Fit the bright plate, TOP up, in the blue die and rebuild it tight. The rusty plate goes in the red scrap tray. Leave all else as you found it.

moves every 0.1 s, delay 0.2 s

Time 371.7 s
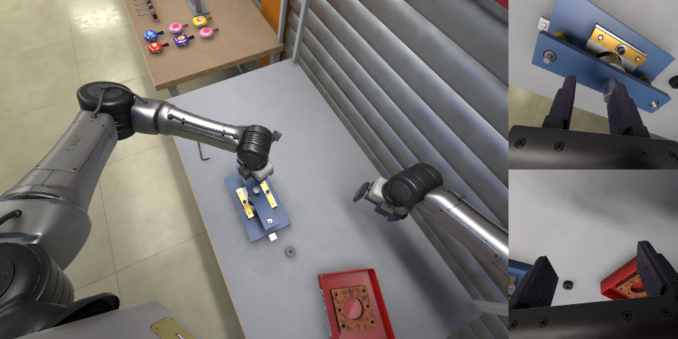C566 R592665291500600500584500446094e620593219 L505666317500600500574500432040e426604327 E533566

L493522557501445500500e500509496
L493525553500448500500e506510497
L495529547500454500500e510513496
L496535535501465500500e513517494
L497538524501477500500e515517493
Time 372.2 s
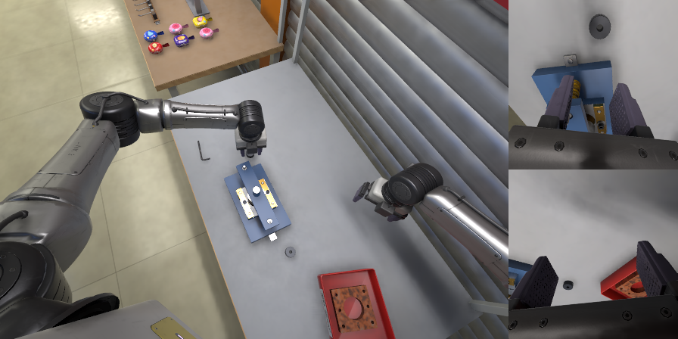C566 R592665292500600500584500446094e620593219 L501678345500600499598501520045e425608325 E533566

L499536512501488500500
L500528505501495500500
L501518501
hold
hold
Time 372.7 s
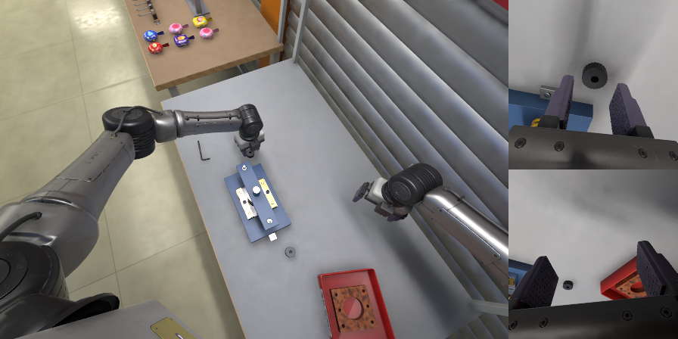C566 R592665292500600500584500446094e620593219 L500694354499600500587501549045e432617322 E533566

hold
hold
L500505500
L500511501
L501513500
L501512500
